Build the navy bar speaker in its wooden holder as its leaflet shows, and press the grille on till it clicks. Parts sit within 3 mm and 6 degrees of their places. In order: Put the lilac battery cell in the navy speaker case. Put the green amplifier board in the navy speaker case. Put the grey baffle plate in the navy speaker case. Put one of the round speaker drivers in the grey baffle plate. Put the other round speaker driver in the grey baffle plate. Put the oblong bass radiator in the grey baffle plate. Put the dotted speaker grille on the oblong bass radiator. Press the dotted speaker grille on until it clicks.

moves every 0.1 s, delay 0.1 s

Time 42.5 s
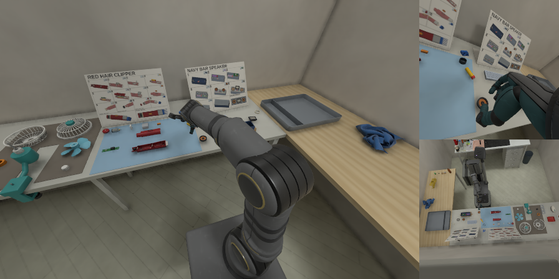C544 R479605376478597510530497595016t514519591i514559591m506536562e525548279 E484544

R431496471499479499500
R430496471499480500500
R431497471499481500500
R432497472499483500500
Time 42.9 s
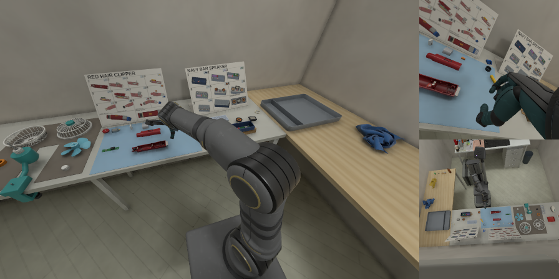C544 R455604365477597502505499600016t514519591i514560591m506536562e520549282 E484544

R435498473499485499500
R444498477499488499500
R456499481499492500500
R472499488500495500500
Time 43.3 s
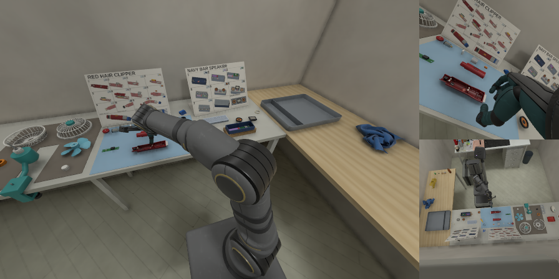C544 R435603357479598498489500599016t514519591i514560591m506536562e513551285 E484544

hold
hold
hold
hold
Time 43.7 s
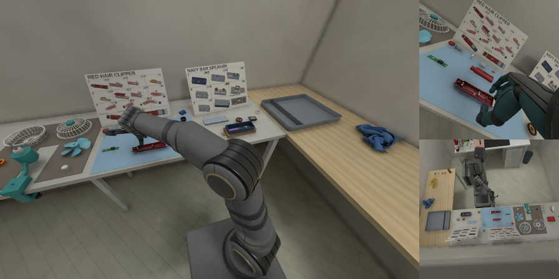C544 R430603354479598497486500599016t514519591i514560591m506536562e511552286 E484544

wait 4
R501499501
hold
hold
B500502500
B500506500
B500513500
